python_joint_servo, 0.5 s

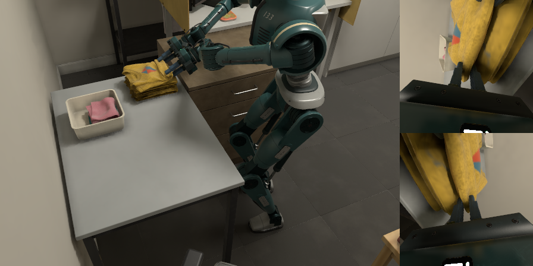R joints 39 65 -70 112 -3 -29 -16, 526 -244 87, 84 28 -46, 44 15 89, 14. L joints 73 -22 -114 67 25 -98 30, 490 -127 90, 84 27 -46, -44 -15 -89, 18. Torso joints 394. Base. Camera 445 1241 988, -5 -73 -68, -100 7 0
right.servo_j([0.681, 1.138, -1.222, 1.962, -0.049, -0.509, -0.271])
right.gripper.move(0.014)
left.servo_j([1.273, -0.390, -1.991, 1.170, 0.443, -1.712, 0.523])
left.gripper.move(0.018)
torso.move(0.394)
base.move(0.000, 0.000, 0.000)

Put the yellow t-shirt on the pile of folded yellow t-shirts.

right.servo_j([0.674, 1.143, -1.219, 1.967, -0.055, -0.508, -0.266])
right.gripper.move(0.030)
left.servo_j([1.269, -0.396, -1.991, 1.166, 0.442, -1.716, 0.524])
left.gripper.move(0.030)
